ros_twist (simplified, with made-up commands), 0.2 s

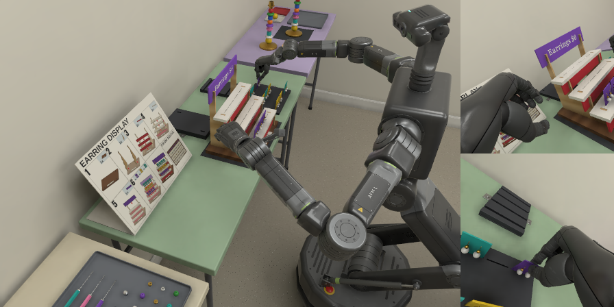R 701 -388 66, 18 1 -98, 98 -5 17, 0, tips 15 40 124, 17 51 126, 7 43 69, -10 40 62, -21 40 56. L 510 290 224, 30 -48 -82, -78 37 -50, 30, tips 15 -25 125, 21 -70 126, 4 -69 125, -13 -70 121, -28 -72 109. Base. Camera 106 1131 977, 34 -68 -66, -89 -45 0

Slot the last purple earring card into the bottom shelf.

right_twist: {linear: {x: -0.041, y: 0.046, z: 0.154}, angular: {x: 0.00, y: 0.00, z: 0.00}}
right_gripper: {position: 0.000}
right_thumb: {thumb_x: 0.000, thumb_y: 0.000, thumb_z: 0.000}
right_index: {index_x: 0.000, index_y: 0.000, index_z: 0.000}
right_middle: {middle_x: 0.000, middle_y: 0.000, middle_z: -0.006}
right_ring: {ring_x: 0.000, ring_y: 0.000, ring_z: -0.007}
right_little: {little_x: -0.002, little_y: 0.003, little_z: -0.006}
left_twist: {linear: {x: 0.000, y: -0.002, z: 0.001}, angular: {x: 0.00, y: 0.00, z: 0.00}}
left_gripper: {position: 0.031}
left_thumb: {thumb_x: 0.000, thumb_y: 0.000, thumb_z: 0.000}
left_index: {index_x: 0.000, index_y: 0.000, index_z: 0.000}
left_middle: {middle_x: 0.000, middle_y: 0.000, middle_z: 0.000}
left_ring: {ring_x: 0.000, ring_y: 0.000, ring_z: 0.000}
left_little: {little_x: 0.000, little_y: 0.000, little_z: 0.000}
cmd_vel: {linear: {x: 0.000, y: 0.000}, angular: {z: 0.00}}
